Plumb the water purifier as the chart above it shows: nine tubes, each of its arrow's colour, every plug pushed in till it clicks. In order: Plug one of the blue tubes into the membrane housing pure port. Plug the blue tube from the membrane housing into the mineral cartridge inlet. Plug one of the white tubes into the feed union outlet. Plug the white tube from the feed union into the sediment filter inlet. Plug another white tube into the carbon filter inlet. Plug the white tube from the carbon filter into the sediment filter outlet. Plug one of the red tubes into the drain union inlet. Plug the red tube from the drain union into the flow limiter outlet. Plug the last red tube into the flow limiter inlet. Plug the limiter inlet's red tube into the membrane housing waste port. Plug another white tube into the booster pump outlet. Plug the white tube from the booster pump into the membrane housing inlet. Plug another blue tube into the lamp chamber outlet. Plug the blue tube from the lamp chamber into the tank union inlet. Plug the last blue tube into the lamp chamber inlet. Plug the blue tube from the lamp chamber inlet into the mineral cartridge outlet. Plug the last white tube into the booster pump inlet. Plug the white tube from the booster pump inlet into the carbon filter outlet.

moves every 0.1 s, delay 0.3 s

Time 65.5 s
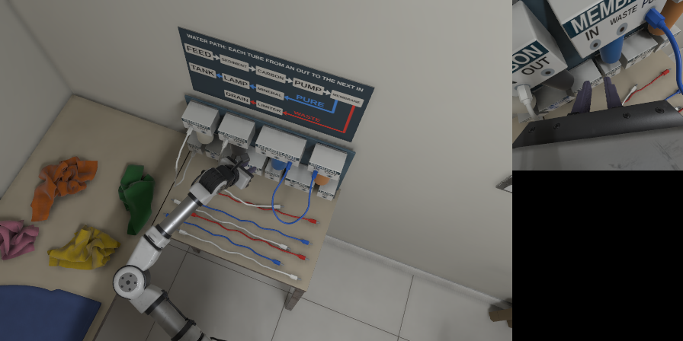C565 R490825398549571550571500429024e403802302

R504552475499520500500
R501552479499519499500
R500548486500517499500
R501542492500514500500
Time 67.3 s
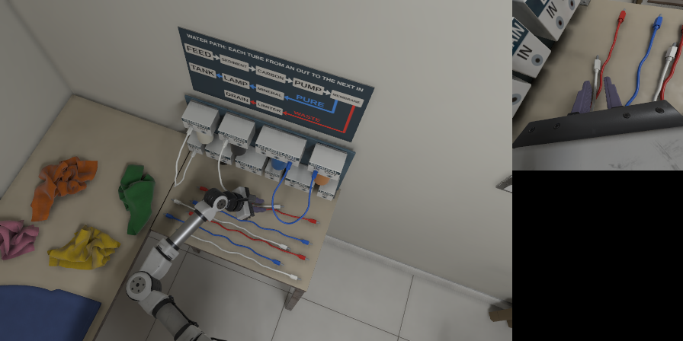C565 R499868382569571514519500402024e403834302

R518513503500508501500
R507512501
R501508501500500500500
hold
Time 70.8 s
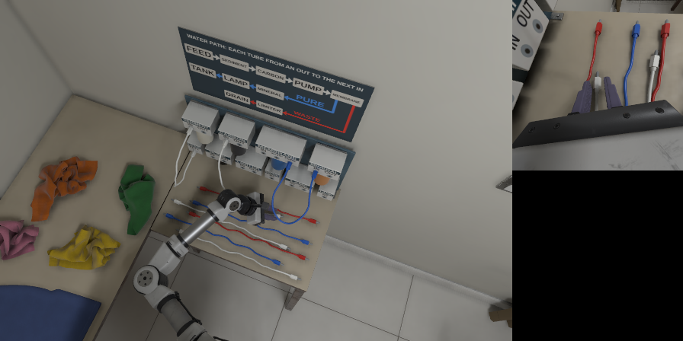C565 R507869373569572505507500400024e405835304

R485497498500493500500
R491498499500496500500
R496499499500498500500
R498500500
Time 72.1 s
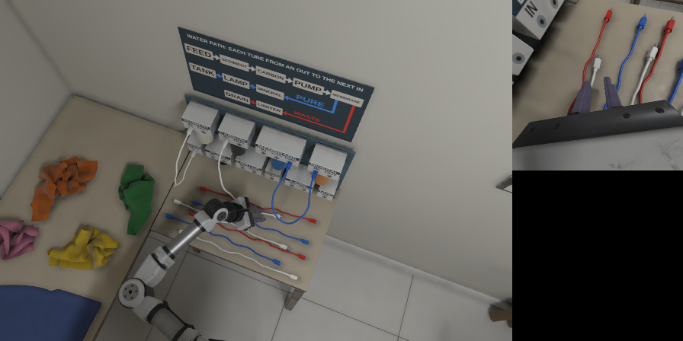C565 R498869372567573515522500402024e398833296

R510515504
R504510502500501501500
R501505501
hold
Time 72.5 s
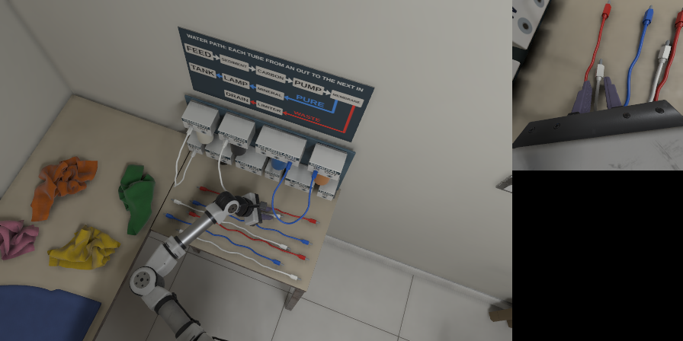C565 R506876376564576508512500401024e406834305

hold
R500500500500500500476
hold
hold
hold
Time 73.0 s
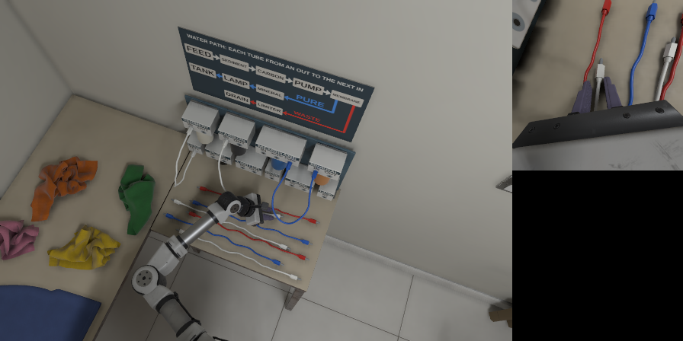C565 R506877376564577508512500401024e407834306

hold
hold
hold
hold
hold
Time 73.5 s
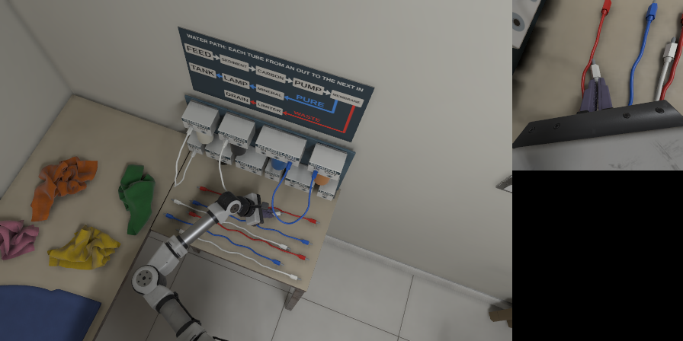C565 R506877376564577508512500401005e407834306

R498495500500499500500
R496489502500497499500
R489481505500494499500
R480475508501491498500
R470471511501488498500
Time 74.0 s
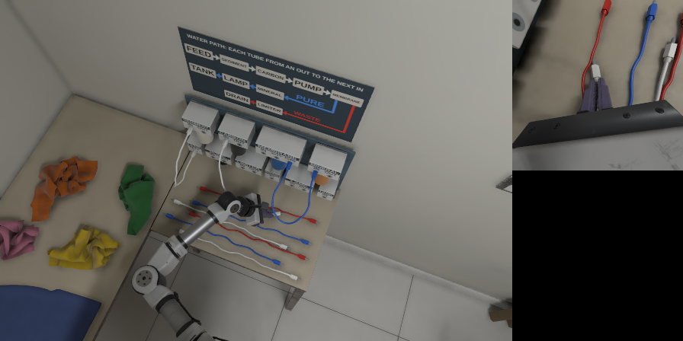C565 R506876376564577508512500401005e406834306

R463469515500485498500
R459469516500484497500
R458470517501484497500
R457470517501484498500
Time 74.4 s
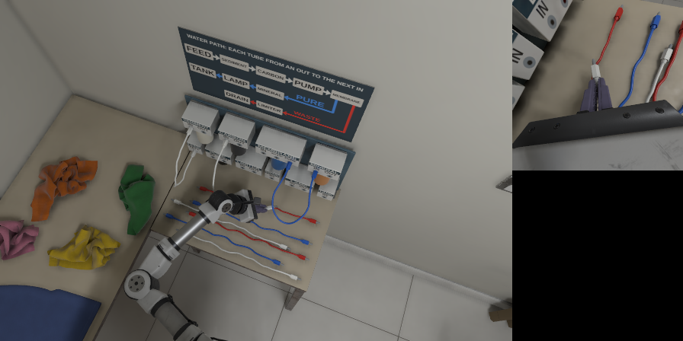C565 R498866379564575517525501403005e401829301

R457470518501484498500
R458469518501484498500
R459468518502484499500
R459467518502484499500
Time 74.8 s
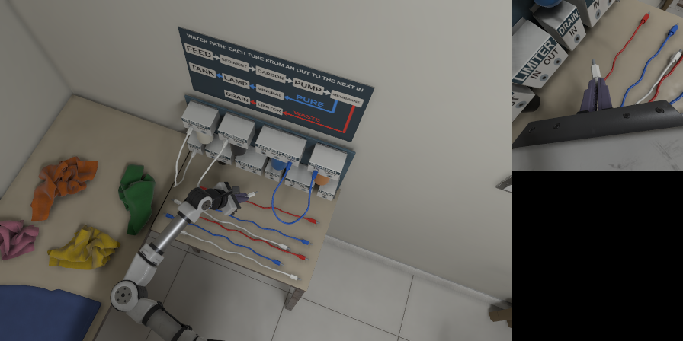C565 R480853386561572532547500412005e394823293

R460467519501483499500
R462466520501483499500
R463464522502483499500
R466463524502482499500
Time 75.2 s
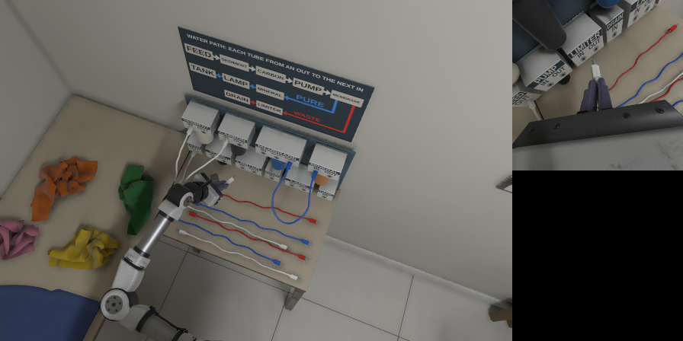C565 R460838395552570549569500427005e390813286

R471463526501482500500
R480468528501485500500
R488476527501487500500
R495486522501491500500
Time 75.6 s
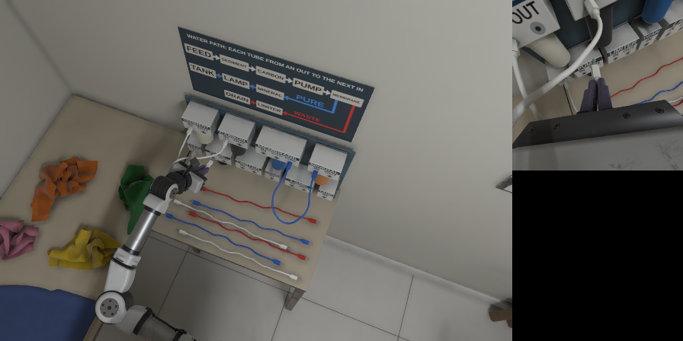C565 R445823404539568562585500448005e392802286

R500494515501495500500
R501499507
R501500502
hold
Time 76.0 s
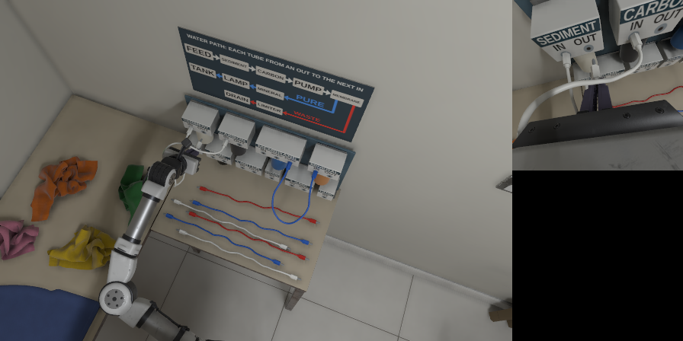C565 R440814415528568568592500462005e397796292

hold
hold
hold
R501501502499500501500
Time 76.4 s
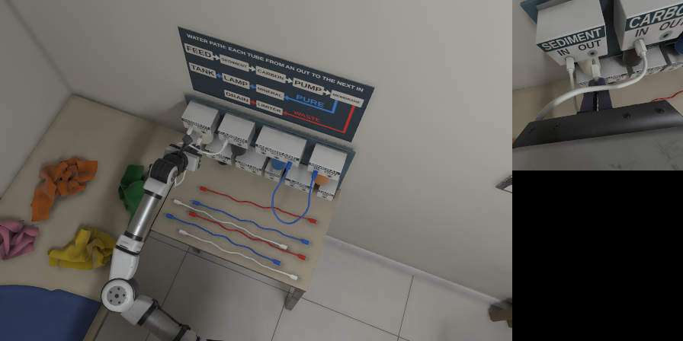C565 R441814416527568568593500463005e397796292

R502501505498500501500
R504500507
R504500508
R503500509
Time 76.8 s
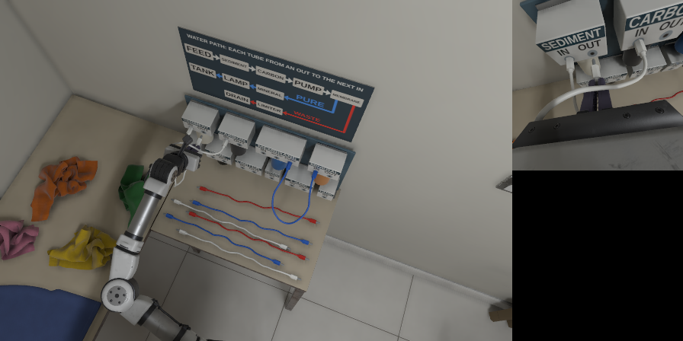C565 R441814416527569568593500463005e398796294

R504500510
R505500511
R506500512
R508500514
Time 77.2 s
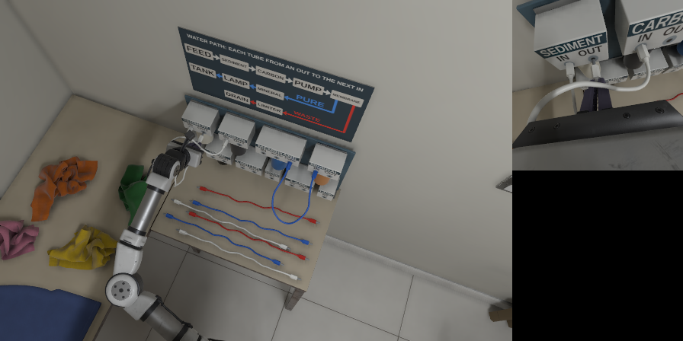C565 R442814419527569567593500463005e400795296

R509501516
R508502514
R508502514
hold
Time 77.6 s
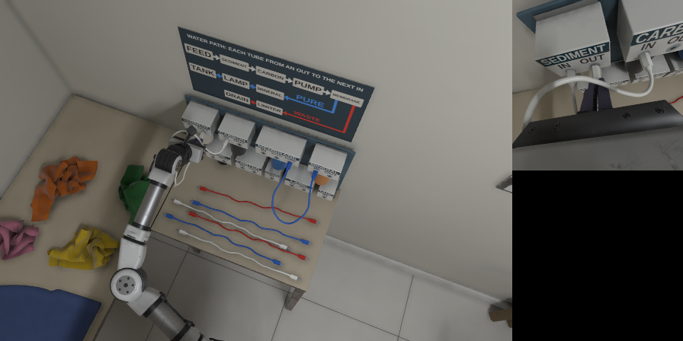C565 R443813423527570567593500463005e403795300

hold
hold
R505503506
R502503500503500499514
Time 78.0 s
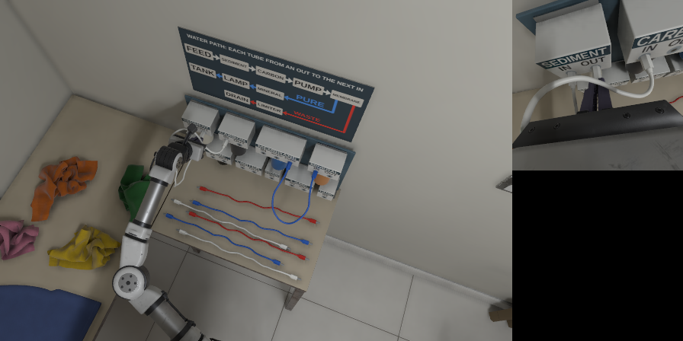C565 R443813423526571565593500463005e404795301

R500503499
R501501500
hold
R500500499
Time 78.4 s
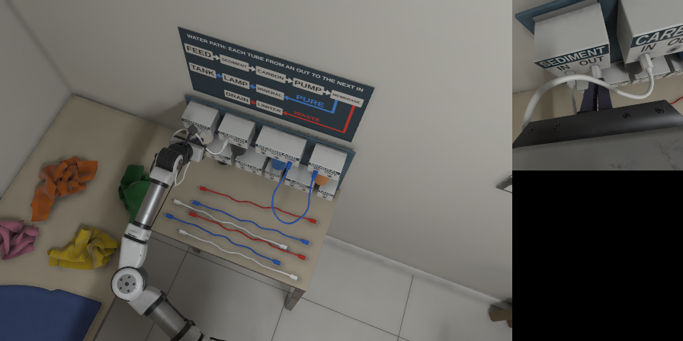C565 R444814423527570567593500463008e403795300

R500497495500502500500
R501493489500504500500
R505489479500507500500
R511486468500511500500
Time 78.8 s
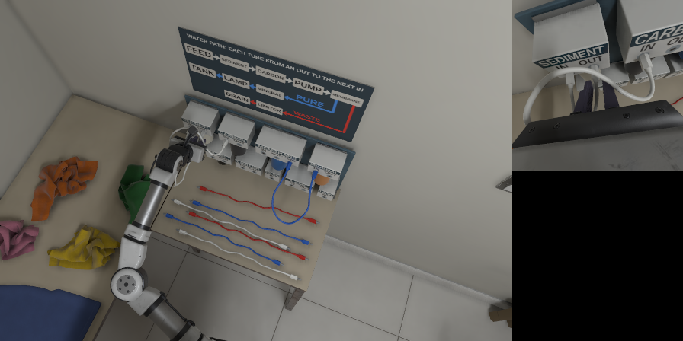C565 R444814423527569567593500463019e403795300

R519487459500515500500
R525490453499518500500
R528495453499519500500
R530500455499520500500
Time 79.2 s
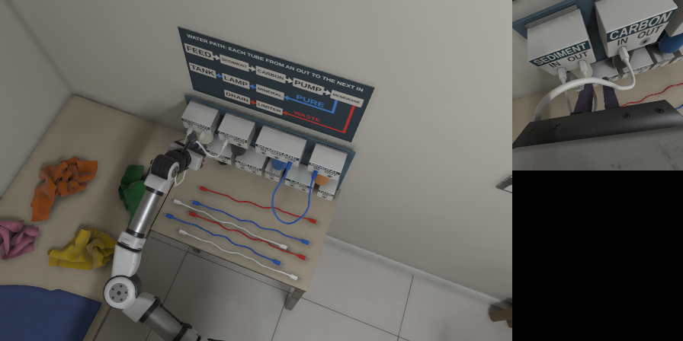C565 R448808409537569562586500449019e397796292

R532506458499520500500
R532511460499520500500
R533516464499520500500
R534519467499520500500
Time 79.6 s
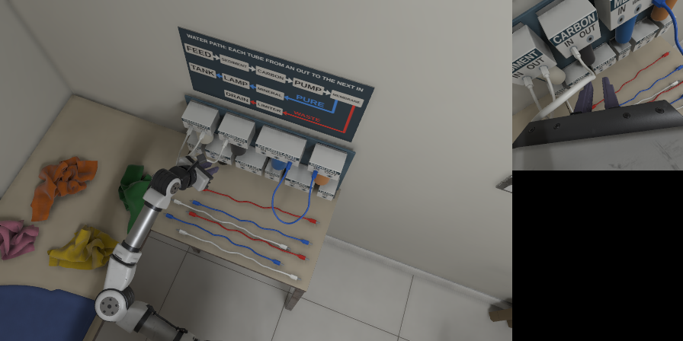C565 R459807392551570551571501429019e393798287

R536524472499520500500
R538528475499520500500
R539532479499519500500
R539534482500519500500
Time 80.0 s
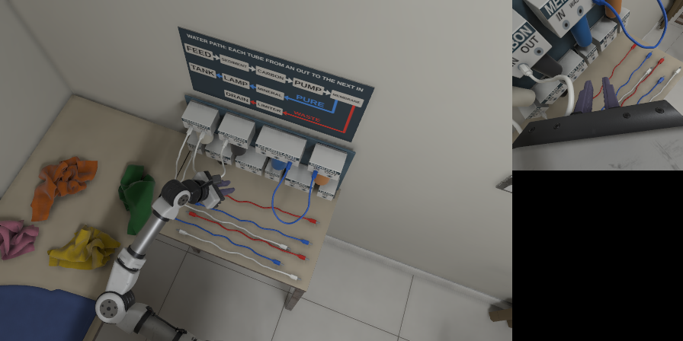C565 R473814377563570534548501412019e391806286

R540537487500519500500
R540538491500518500500
R540539495500517500500
R540539497500516500500
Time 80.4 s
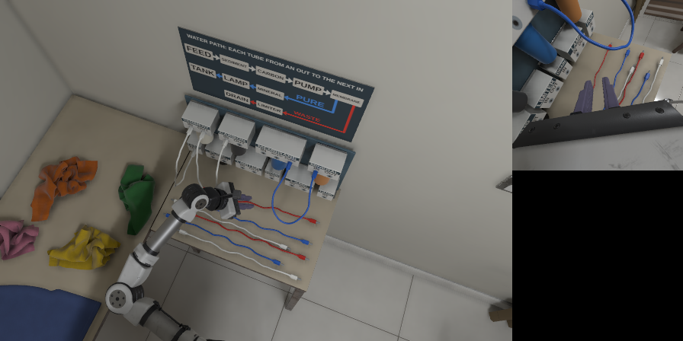C565 R492830368570570513518500402019e396818295

R540539500500516501500
R539539504500515501500
R538538506500513500500
R537537508500512500500
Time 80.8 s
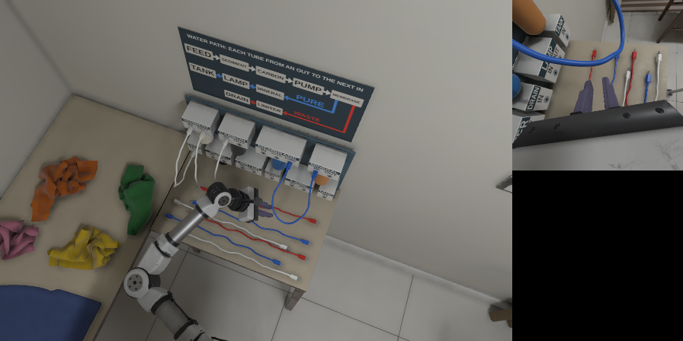C565 R509847367571571495493500400019e407827307

R533533510500510500500
R528528510500508500500
R519519508500505500500
R512511505501503500500
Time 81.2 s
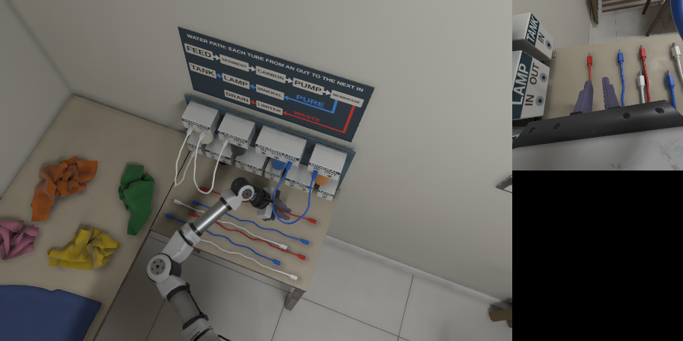C565 R525862371569570482474500403019e421834318

R505505503
hold
hold
hold
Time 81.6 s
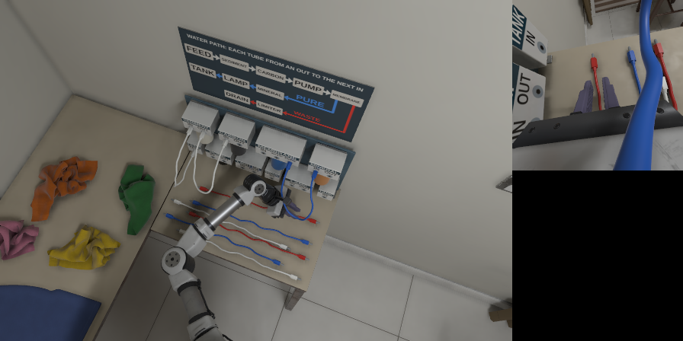C565 R530868373568570478469500405019e428836321

hold
R503502499
R507504499500501500500
R514507498500502501500
R518511497500502501500
R519515496500502501500
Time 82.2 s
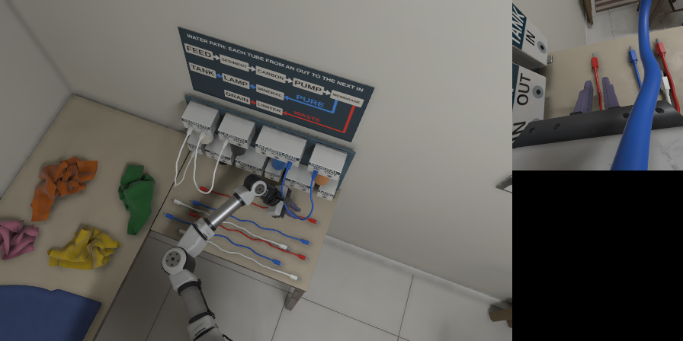C565 R531869373568571478469500405019e429837322

R516516497
R510513498501501501500
R504510499
R501505499500500500500
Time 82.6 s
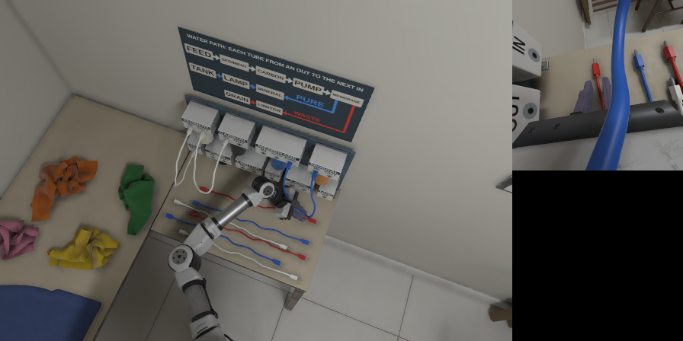C565 R538873372566571476466500406019e434838324

hold
hold
R501501500500500500481
hold
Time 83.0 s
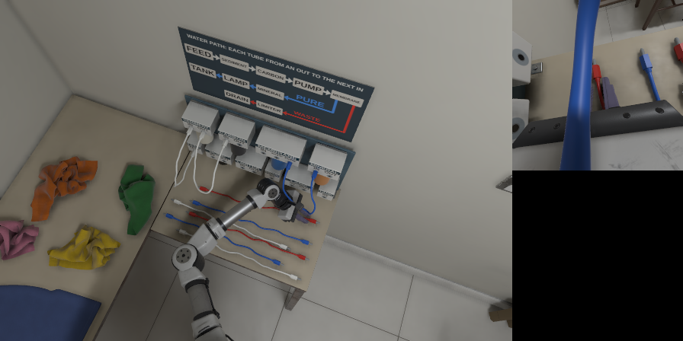C565 R540877371565572476466500406019e436840324

hold
hold
R500501500
hold
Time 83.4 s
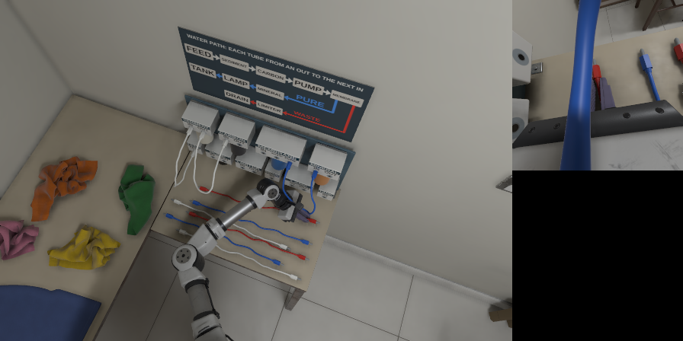C565 R540877371566572476466500406005e436840324

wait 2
R496497501
R491492502500499500500
R483483504500498499500
R475476504499497499500
R468470499499495499500
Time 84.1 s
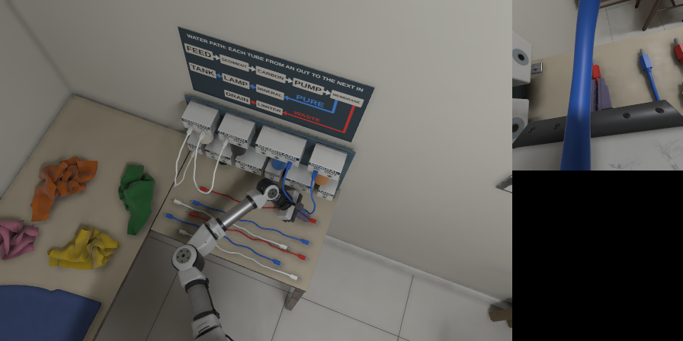C565 R539876372566572476466500406004e434839324

R464465493500492499500
R462463490500490500500
R462463491499489500500
R463467495499487500500
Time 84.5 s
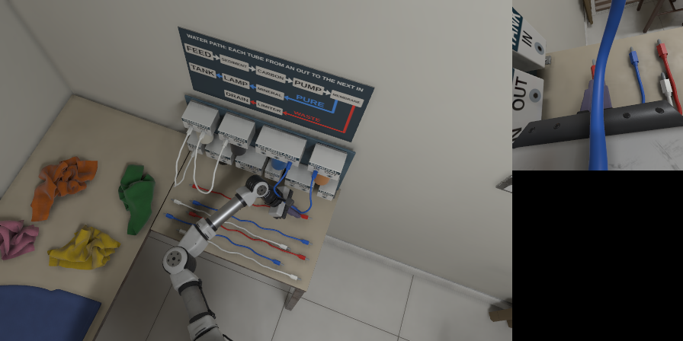C565 R530867372568571479471500404004e427836321

R465473500499484500500
R471485505498483499500
R479496509497482499500
R486503510496482499500e486492486
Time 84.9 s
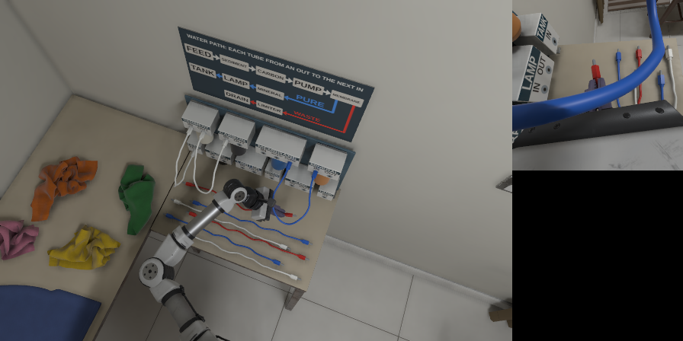C565 R512851369570571493491500400004e408829308

R490505510496481499500e488491488
R493507510496481499500e491496490
R494508509496482498500e492498490
R496508509496482498500
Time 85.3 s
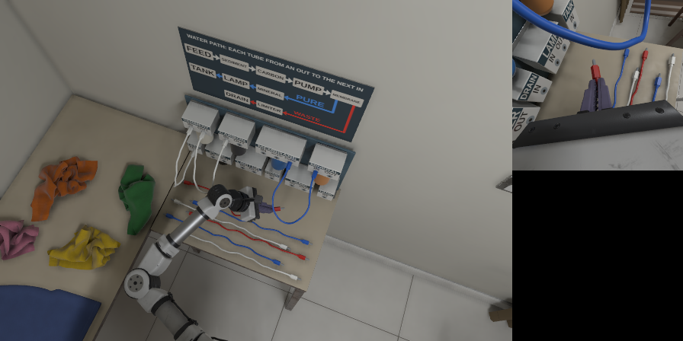C565 R504849372571570509517495402004e401826301

R496508508496481498500
R497508509496481498500
R496508508497482497500
R497507508497482497500
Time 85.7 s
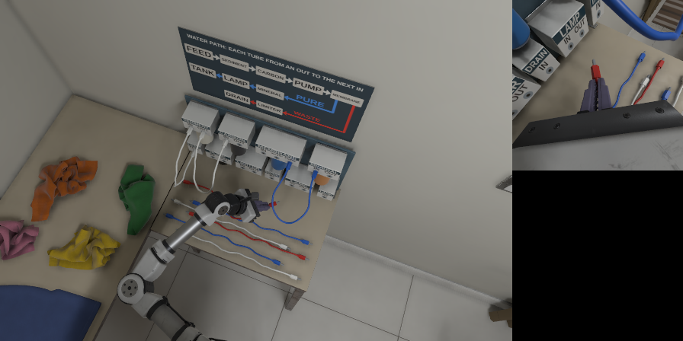C565 R502852376569569522540489409004e399825299

R498507508497481497500
R498507508497481497500
R497507509498481497500
R498506511498481497500
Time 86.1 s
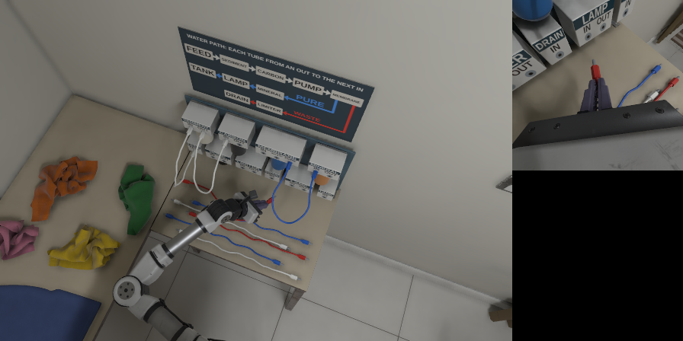C565 R500855379564568537563483424004e397821296

R499506512498482497500
R501505515499484498500
R502504517499486499500
R502502516500490500500
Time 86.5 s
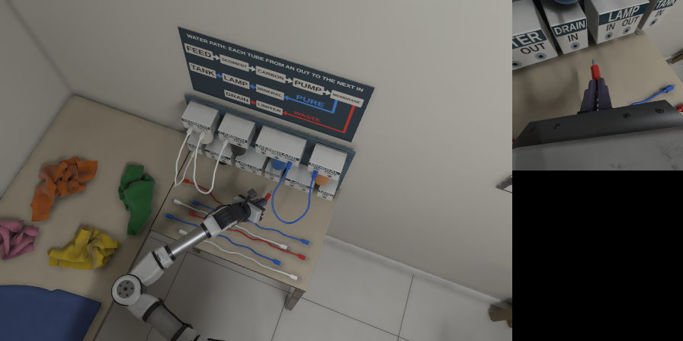C565 R499858383554567551580477445004e397818297

R503501512500494500500
R502500507
R501500503500499500500
hold
